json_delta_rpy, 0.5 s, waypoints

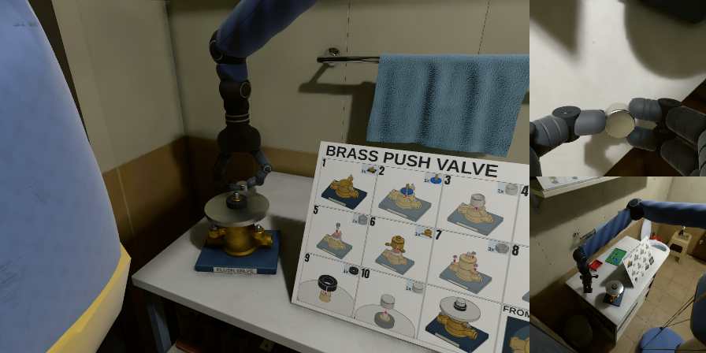R 812 101 863, -2 -1 -100, -54 84 0, 19, tips 0 -22 157, 15 20 160, -15 19 160. Camera 69 -281 1276, 84 36 -42, 37 -93 -4

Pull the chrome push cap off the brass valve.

{"arm": {"position": {"x": 13.8, "y": 6.3, "z": -56.3}, "rotation": {"roll": 0.4, "pitch": -1.0, "yaw": -11.0}, "grip": 0.03, "thumb": {"thumb_x": 0.0, "thumb_y": 11.6, "thumb_z": -5.1}, "index": {"index_x": 0.0, "index_y": -12.4, "index_z": -6.5}, "middle": {"middle_x": 0.0, "middle_y": -11.4, "middle_z": -6.0}}}
